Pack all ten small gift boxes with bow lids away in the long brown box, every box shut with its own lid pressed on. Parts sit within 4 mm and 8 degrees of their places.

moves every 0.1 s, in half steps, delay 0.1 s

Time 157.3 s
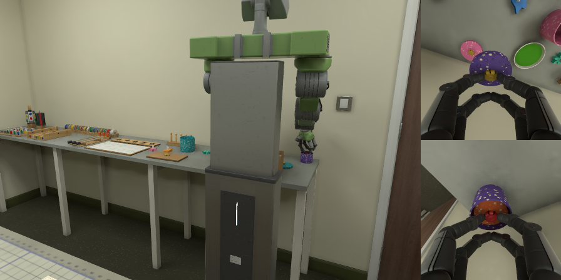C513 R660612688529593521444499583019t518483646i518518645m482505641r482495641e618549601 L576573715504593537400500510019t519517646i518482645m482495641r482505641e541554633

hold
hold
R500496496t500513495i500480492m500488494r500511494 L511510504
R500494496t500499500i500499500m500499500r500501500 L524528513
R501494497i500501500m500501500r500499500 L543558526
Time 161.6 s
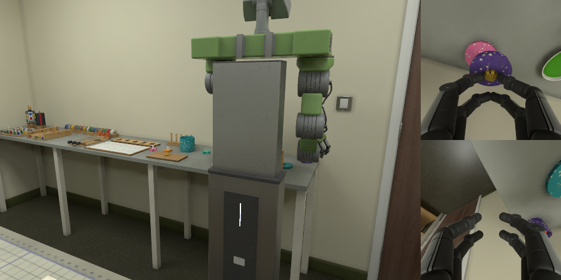C513 R654599628531593520444501583030t519477646i518523646m482523647r482477647e609575551 L592601721503593537400500510019t519517646i518482645m482495641r482505641e549555633

Li502537479 B499447499
Li502537479 B499442499
Lt500475488i502537479 B499439499
Li502537479 B499439499
Li502537479 B499441499
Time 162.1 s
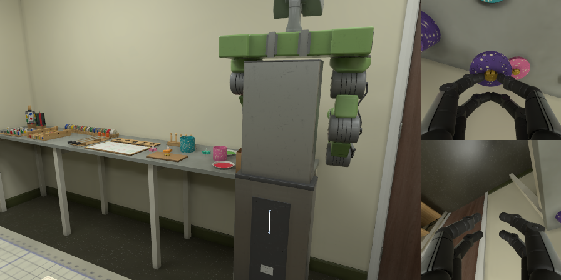C513 R681600613531593520445500583030t519477646i518523646m482523647r482477647e633575537 L620600706503593537401499510019t518517646i518482645m482495641r482505641e574555620

Li502537479 B499446499
Li502537479 B499453500
Li502537479 B499462500
Li502537479 B499473499
Li502537479 B500485499
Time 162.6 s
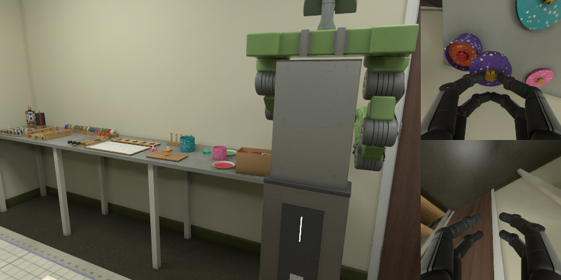C513 R704600601531593521445500583030t519477646i518523646m482523647r482477647e657575524 L643600694503593538401499510019t518517646i518482645m482495641r482505641e598555607

Li502537479
Li502537479
Li501537479
Li501537479
Li501537479
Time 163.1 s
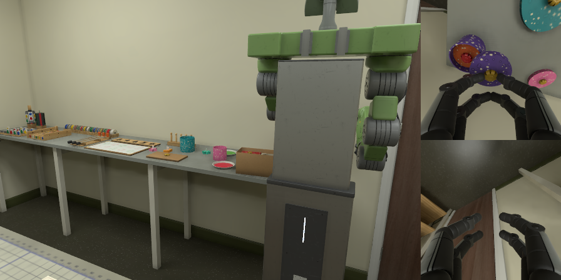C513 R705599600531593520445500583030t519477646i518523646m482523647r482477647e660575523 L644601693503593537401499510019t518517646i518482645m482495641r482505641e601555605

Li501537479
Li501537479
L497498499i501537479
Li501537479
Li501537479
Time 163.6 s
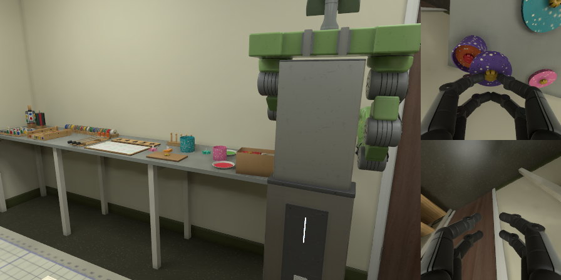C513 R706600600531593520445500583030t519477646i518523646m482523647r482477647e660575522 L645600693503593537401499510019t518517646i518482645m482495641r482505641e601555605

L499498498
L508500494502500499500
L521502488504500500500
L537506480506500499500
L549508476507500501500
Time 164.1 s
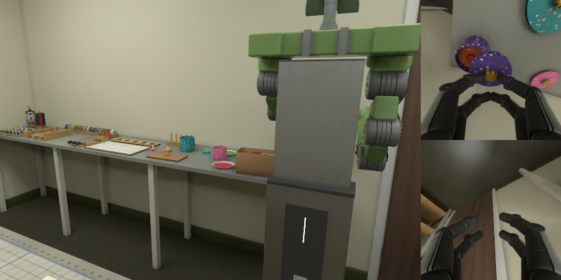C513 R705599600531593520445500583030t519477646i518523646m482523647r482477647e660575522 L647601692503592539401499510019t518517646i518482645m482495641r482505641e602555604

L545510478507500501500
L532506484506500499500
L515506490
L505506497
L498510505
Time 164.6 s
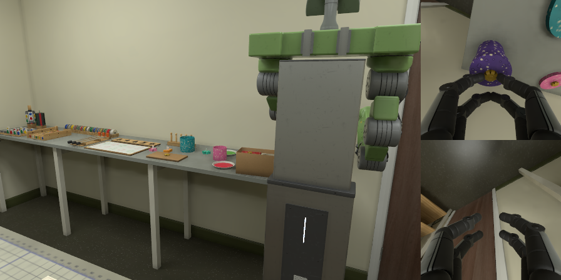C513 R706600600531593520445500583030t519477646i518523646m482523647r482477647e660575522 L656603688503590543401499510019t518517646i518482645m482495641r482505641e606556601

L499512512
L499512512494502501500
L499510507486502502500
L499508503489500501500
L496512497
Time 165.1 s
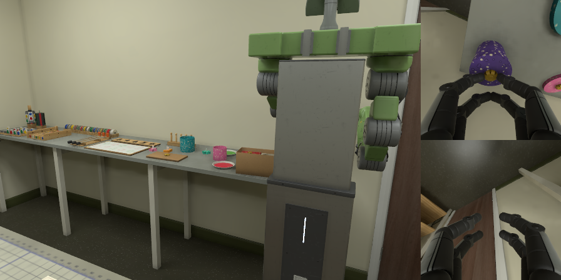C513 R705599600531593520445500583030t519477646i518523646m482523647r482477647e660575522 L657607691502593537401498511019t518517646i518482645m482495641r482505641e608551605

L497518495
L497522495500500500500
L497524495
hold
hold
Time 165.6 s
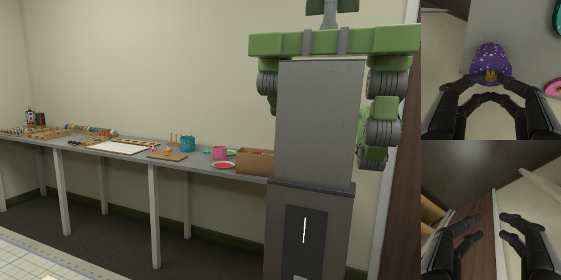C513 R705599599531593521445500583030t519477646i518523646m482523647r482477647e660575522 L657609690503593538401499511019t518517646i518482645m482495641r482505641e608549606

R501490502t500498500i500503500m500502500r500497500 L496510495
R500474500 L495494494t501474487i500536481
R498448501502500499500m500502500r500498500 L491464491
R496426497 L484428485
R497414495 L467402474
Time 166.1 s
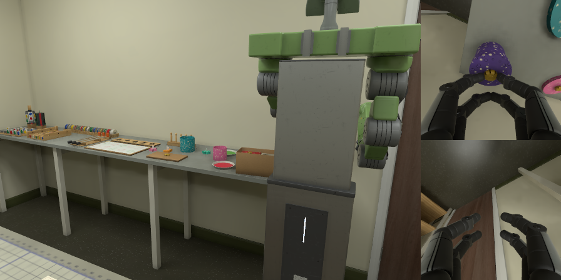C513 R706590600531593521445500583035t519475646i518526646m482525647r482475647e661572525 L655602689503593537401498511019t519517646i518482645m482495641r482505641e607552605

R497418495 L449394458
R498438496 L432398446
R498462501 L424408439
R500484500 L417422434
R500494500 L411432430
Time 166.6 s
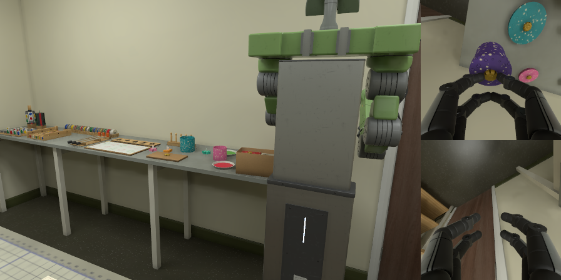C513 R705577600531593521445500583035t519475646i518526646m482525647r482475647e663565529 L641580677503593538401499511019t519517646i518482645m482495641r482505641e600557599

L405452424
L402470421
L399486420
L400494422
L412498429
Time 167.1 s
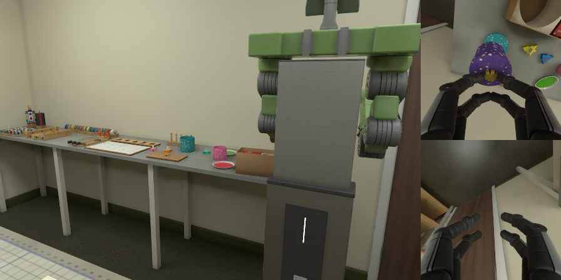C513 R705576600531593521445500583035t519475646i518526646m482525647r482475647e663564529 L616571658504593538401499511019t519517646i518482645m482495641r482505641e586563585

L429498441t499474487i501537480
L450500460i501537480
L468500475i501537480
Li502537480
L496498495i502537480
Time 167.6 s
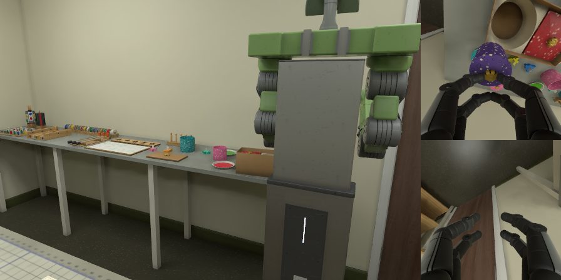C513 R705576600531593521445500583035t519475646i518526646m482525647r482475647e663564529 L602571647503593537401499511019t518517646i518482645m482495641r482505641e576565572

Li502537480
Li502537480
Li502537480
Li502537480
L500500496i502537480
Li502537480
L499500498i502537480
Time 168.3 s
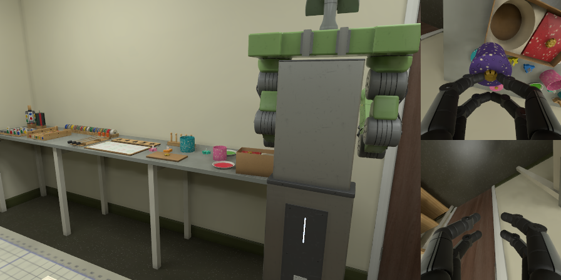C513 R705576600531593521445500583035t519475646i518526646m482525647r482475647e663564529 L601571646503593537401499511019t518517646i518482645m482495641r482505641e576564571

Li502537480
Li502537480
Li502537480e490464478
Li502537480
Li502537480
Li502537480 B500502500
Li502537480 B500508500
Li502537480 B501517500
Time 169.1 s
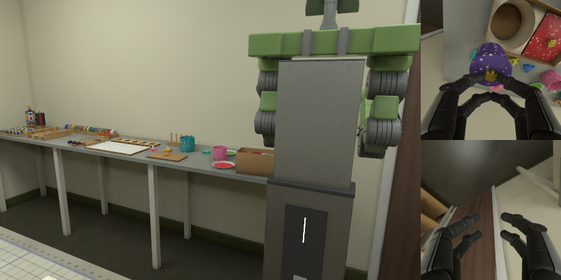C513 R705576600531593521445500583035t519475646i518526646m482525647r482475647e662564530 L601571647502593537401498511019t518517646i518482645m482495641r482505641e575564572

Li502537480 B501527500
Li502537480 B501536500
Li502537480 B501544500
Li502537480 B502551500
Li502537480 B502556500
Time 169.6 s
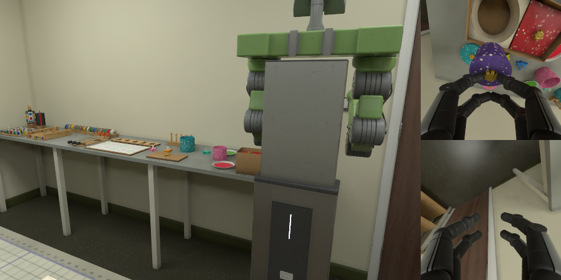C513 R693576607531593521445500583035t519475646i518526646m482525647r482475647e650564537 L589571654502593537401498511019t518517646i518482645m482495641r482505641e562564579

Li502537480 B502560499
Li502537480 B502563499
Li502537480 B502565500
Li502537480 B502566500
Li502537480 B502564500
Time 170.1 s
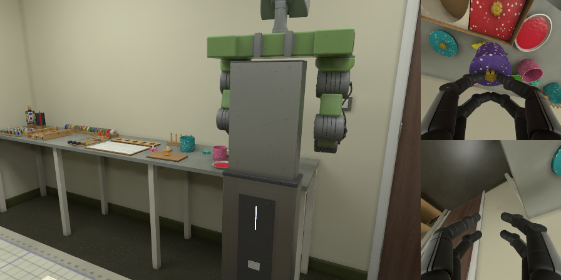C513 R665576623531593521445500584035t519475646i518526646m482525647r482475647e622564552 L561571670503593537401498511019t518517646i518482645m482495641r482505641e535564595

Li502537480 B503562500
Li502537480 B502559500
Li502537480 B502554500
Li502537480 B501547500
Li502537480 B502540500
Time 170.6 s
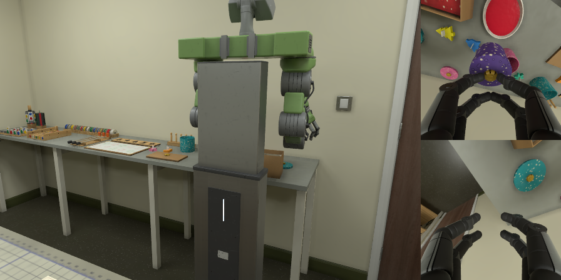C513 R637576639532593521445500584035t519475646i518526646m482525647r482475647e594564568 L533571686503593537401499511019t518517646i518482645m482495641r482505641e507564610

Li502537480 B501531499
Li502537480 B501523500
Li502537480 B500514500
Li502537479 B502506500
Li502537479 B510505500
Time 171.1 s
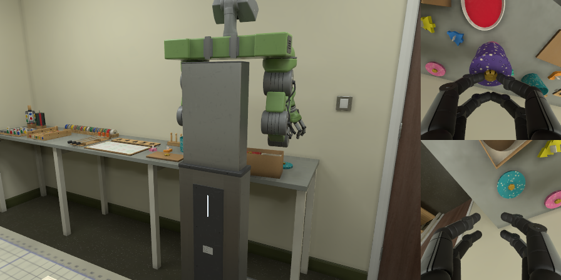C513 R623576647532593521445500584035t519475646i518526646m482525647r482475647e581564576 L519571694503593537401499511019t518517646i518482645m482495641r482505641e494564618

Li503537479 B522511500
Li503537479 B529516500
Li503537479 B525514500
Li503537479 B514508500
Li503537479
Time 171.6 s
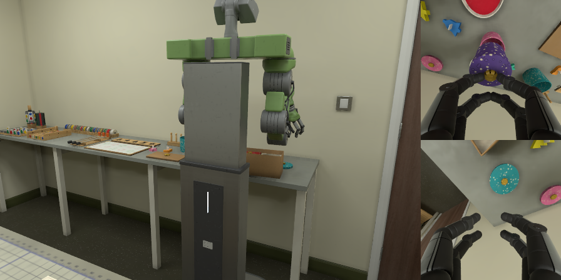C513 R624577658531593521445500584035t519475646i518526646m482525647r482475647e581564587 L520571705503593537401498511019t518517646i518482645m482495641r482505641e494564629

Li503537479
Lt500475487i503537479
Li503537479
Li503537479
L501508515i503537479
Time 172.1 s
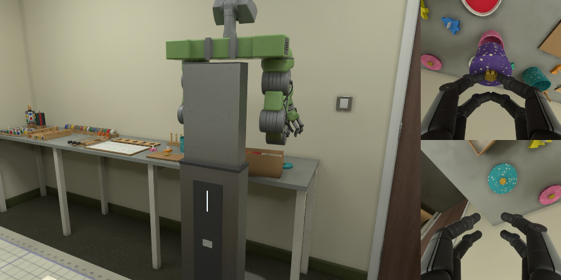C513 R624576656531592522445499584035t519475646i518526646m482525647r482475647e581564587 L520570703503593538401499511019t518517646i518482645m482495641r482505641e494564630

Li503537479
Li503537479
Li503537479
Li503537479
Li503537479
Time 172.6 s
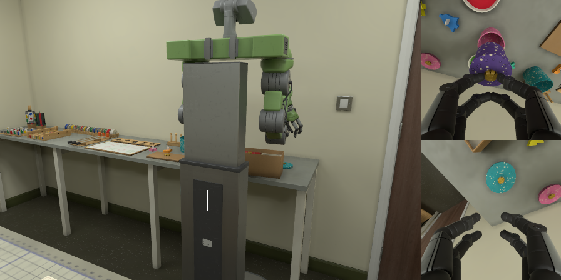C513 R624576659531593521445500584035t519475646i518526646m482525647r482475647e581564588 L520571706503593537401499511019t518517646i518482645m482495641r482505641e494564630

R501500502 Li503537479
Li503537479
Li503537479
L499498498i503537479
Li503537479
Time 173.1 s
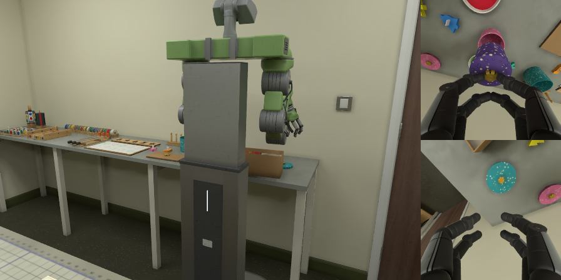C513 R624577659531593521445500584035t519475646i518526646m482525647r482475647e581564588 L520571706503593537401498511019t518517646i518482645m482495641r482505641e494564630

L499504498i503537479
L496516502i503537479
L495536504499498498500i503537479e493520490
Re501498502 L496558502i503537479e489532481
L497562499i503537479
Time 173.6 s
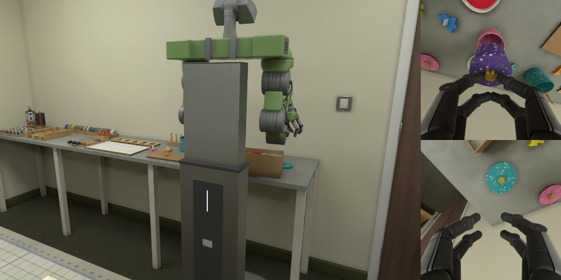C513 R624576659531593521445500584035t519475646i518526646m482525647r482475647e581564588 L520577706503593536401499510019t518517646i518482645m482495641r482505641e493568629

L498548496i503537479
L501530497i503537479
L501524497i503537479
L499524498i503537479
L499530498i503537479
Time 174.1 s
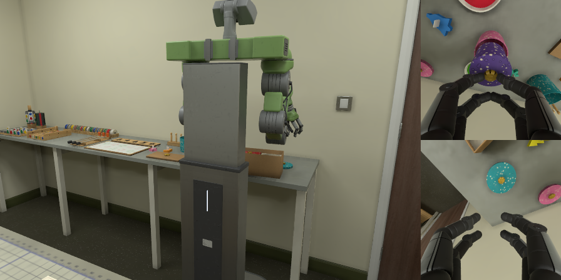C513 R624576659531593521445500584035t519475646i518526646m482525647r482475647e581564588 L519588706503593536401499510019t518517646i518482645m482495641r482505641e491574626

L499538498i503537479
L499544498i503537479
L499548498i503537479
L498548496t500475488i503537479
L498544496i503537479
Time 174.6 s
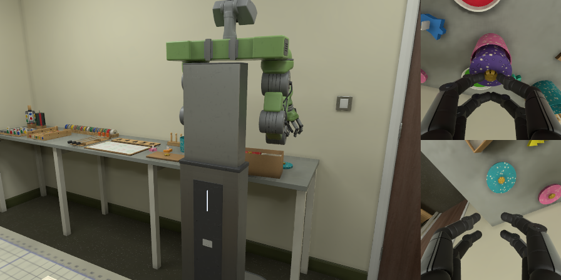C513 R624576659531593521445500584035t519475646i518526646m482525647r482475647e581564588 L519598706503593536401499510019t518517646i518482645m482495641r482505641e490578623

L496536497i503537479
L497528499502500499500i503537479
L499522498i503537479
L499512498i503537479
Li503537479
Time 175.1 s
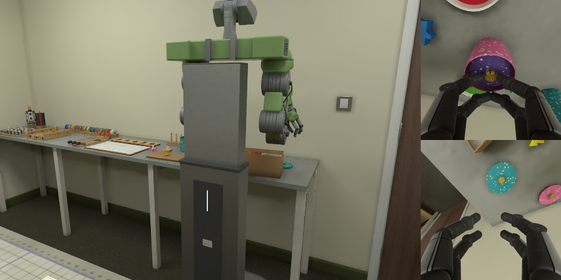C513 R624576659531593521445500584035t519475646i518526646m482525647r482475647e581564588 L519607706503593537401499510019t518517646i518482645m482495641r482505641e488581619

Li504537479
Li504537479
Li504537479
Li504537479
Li504537479
Li504537479
L500500500i504537479
Li504537479
Li504537479
Li504537479
Lt500481492i503529486m500516492r500484492
L497498499t500493498i501511497m500506498r500494498
Lt500501500i500500501m500499500r500501500
L499498498t500501500i500499500
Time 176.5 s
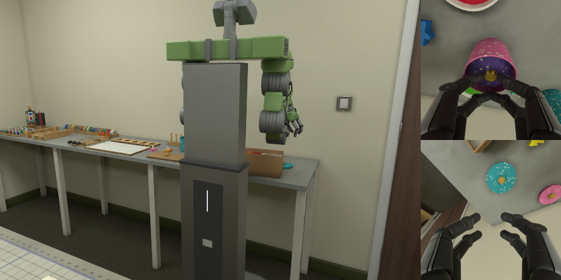C513 R624576659531593521445500584035t519475646i518526646m482525647r482475647e581564588 L519608707503593537401499510022t518518647i518481646m482494642r482507642e488581619

Lt500501499i500499499m500499499r500501499
L499498498t500501499i500498499m500498499r500502499
L499496498t500504500i500495500m500493501r500507501
L499494498t500505501i500494501m500488504r500511504
L499492498i500497501m500487505r500512505
L499482498i500500501m500490503r500510503
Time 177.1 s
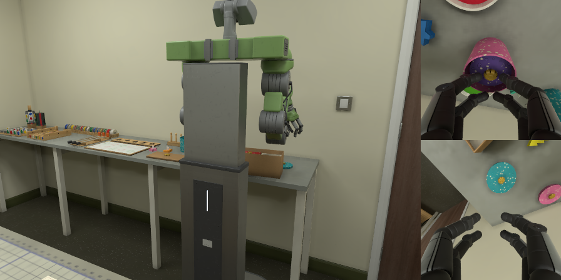C513 R624576659531593521445500584035t519475646i518526646m482525647r482475647e581564588 L519607707503593537401499510031t518523646i518475646m482487643r482513643e488581619

L502470499m500494502r500506502
L512458501i500501500r500504501
L526452503m500498501
L554466509
L581486516m500499500
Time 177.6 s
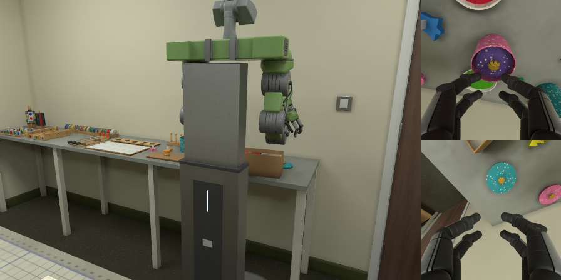C513 R624576659531593521445500584035t519475646i518526646m482525647r482475647e581564588 L521599707503593537401500510033t518525647i518475647m482477647r482524646e491579623

L609496523
L629498526
L637504526
L637512526
L635522525
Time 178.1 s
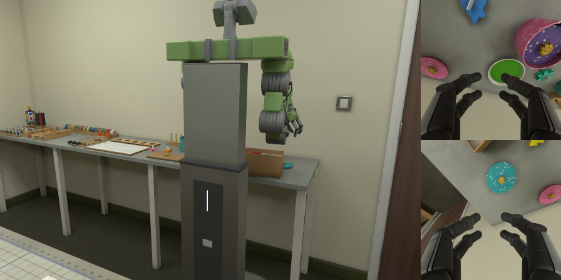C513 R624576659531593521445500584035t519475646i518526646m482525647r482475647e581564588 L550598713502593537401499510033t518525647i518475647m482476647r482524646e506574636

L634530524
L622534523503502496500
L604532521
L573524513
L544514508
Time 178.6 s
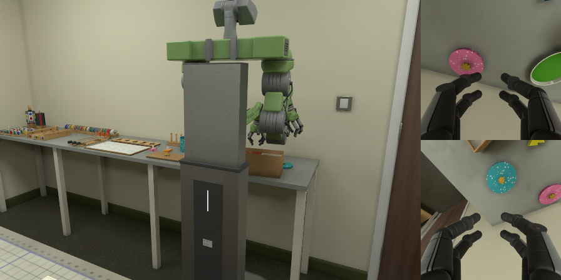C513 R624576659531593521445500584035t519475646i518526646m482525647r482475647e581564588 L583606720502593537401498510033t518525647i518475647m482476647r482524646e525564646

L519508502
L503502501
hold
hold
hold
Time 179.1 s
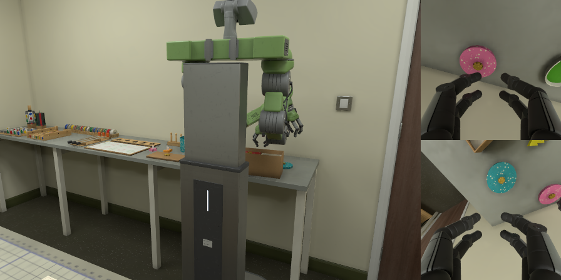C513 R624576659531593521445500584035t519475646i518526646m482525647r482475647e581564588 L589608721503593537401499511033t518525647i518475647m482476647r482524646e529561648

hold
L508506503t500501500i500499500m500499500r500501500
L520518508
L536538514r500501500
L542550517499500498500
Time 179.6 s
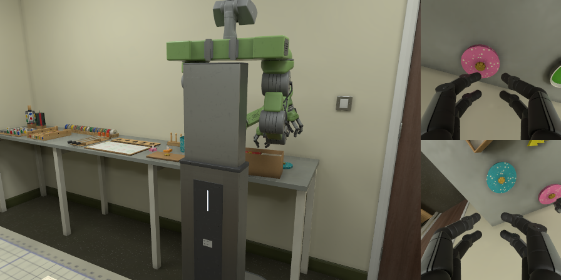C513 R624576659531593521445500584035t519475646i518526646m482525647r482475647e581564588 L594612723503593537401499511035t518526647i518475647m482475647r482525646e532558650

L532546511e529456519
L515532504
L504520498
L496512497
L497504499
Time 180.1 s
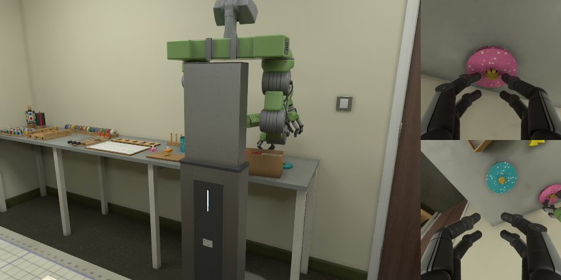C513 R624576659531593521445500584035t519475646i518526646m482525647r482475647e581564587 L598621725504593537401500511035t518526647i518475647m482475647r482525646e537552653

hold
hold
hold
Lt500493500i500506500m500506500r500495500
L496498497t500488500i500511500m500512500r500489500
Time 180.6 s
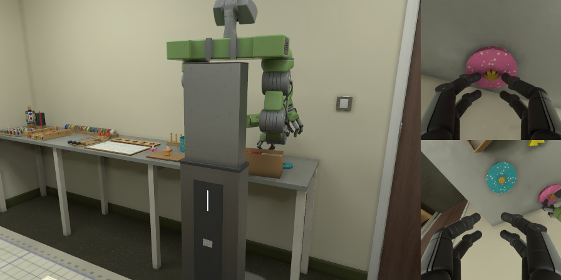C513 R624576659531593521445500584035t519475646i518526646m482525647r482475647e581564587 L598621725504593537401500511035t518525647i518475647m482475647r482525646e537552653

Lt500494498i500507498m500508498r500493498
Lt500488495i500517494m500517494r500483494
Lt500488494i500519492m500515493r500485493
Lt500487496i500518494m500512495r500488496
Lm500506498
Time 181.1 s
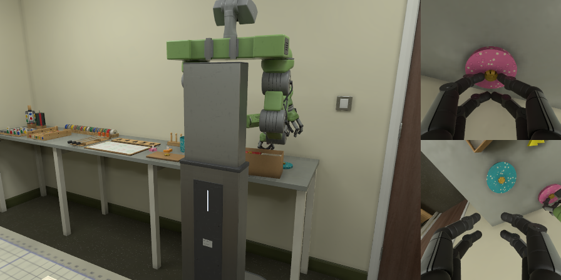C513 R624576659531593521445500584035t519475646i518526646m482525647r482475647e581564587 L598621725504593537401500511020t518518646i518481646m482494642r482507641e537552653

hold
Li500518493
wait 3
L497490499
L496476497
L485450496500498500500
L464422491500494500500
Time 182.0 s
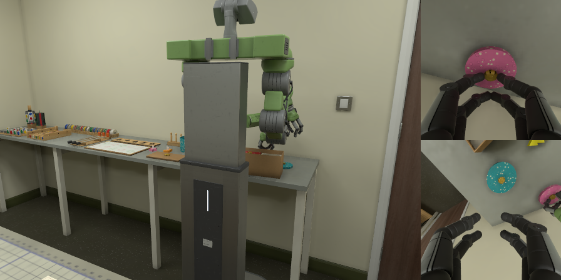C513 R624576659531593521445500584035t519475646i518526646m482525647r482475647e581564587 L598619725504593537401500511020t518518647i518481646m482494642r482507642e536552653

L437406484500490500500t500486494i500520492m500507497r500493497
L406408477500486500500t500484493i500524490m500510495r500490495
L382426473500480500500t500481491i500528487m500514492r500486493
L367452469499478503500t500479490i500531485m500517491r500483491
L357476467499476503500t500477489i500534482m500520488r500481489
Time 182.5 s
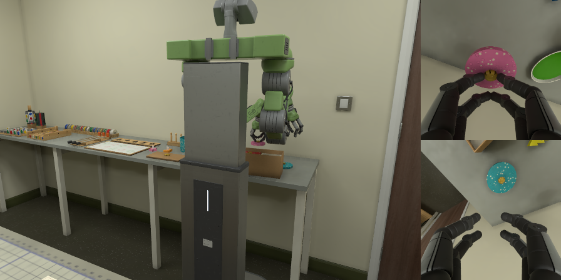C513 R624576659531593521445500584035t519475646i518526646m482525647r482475647e581564587 L580598721502593538400502501020t518517646i518481646m482495642r482506642e525562647

L357492467499476503500t500475487i500537479m500522486r500478486
L364500468499476503500
L379500470499478503500r500478487
L404500476499484503500
L437500484499488503500
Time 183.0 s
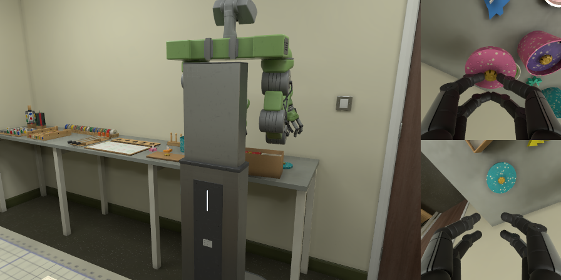C513 R624576659531593521445500584035t519475646i518526646m482525647r482475647e581564588 L546595713494593538402502481019t518517646i518482646m482495642r482505641e506572636

L465500493
L485500496t500478489i500534482m500519489r500481489
L495500498498498501500t500484493i500526488m500511494r500490495
L499500498t500489496i500518493m500504498r500497499
hold
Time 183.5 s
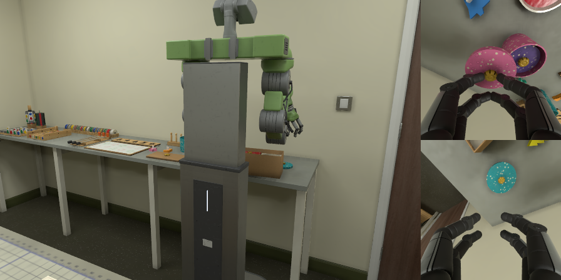C513 R624576659531593521445500584035t519475646i518526646m482525647r482475647e581564588 L536595710492593536403501476019t518517646i518481646m482495642r482505642e501574633

L494500496
L486500494r500495498
L470502488503500501500
L451506482505500502500
L438510477505500502500
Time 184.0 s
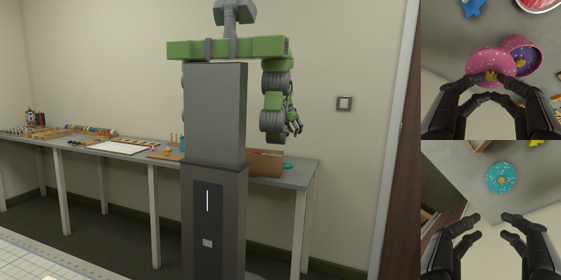C513 R624576659531593521445500584035t519475646i518526646m482525647r482475647e581564588 L534596709491593537403500476020t518518646i518482646m482494642r482506642e500574631

L434510474504500500500
L445508478504500500500
L462506485
L479506493503500501500
L492508497
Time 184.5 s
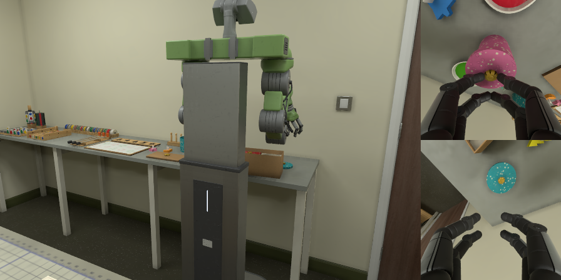C513 R624576659531593521445500584035t519475646i518526646m482525647r482475647e581564588 L519598704491591541403501476020t518518646i518482646m482494642r482506642e491578621

L496510502
L497512508
L496514511496498500500
L497512508490500498500
L497508504490500498500
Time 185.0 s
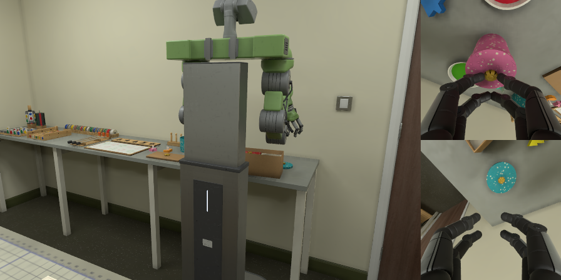C513 R624576659531593521445500584035t519475646i518526646m482525647r482475647e581564588 L518601706491591540403501476020t518518646i518482646m482494642r482506642e490579621

L499510498495500498500
L500516496
L500522496
L500524496t500487495i500520492m500507497r500493497
Lt500484493i500524490m500510495r500490495
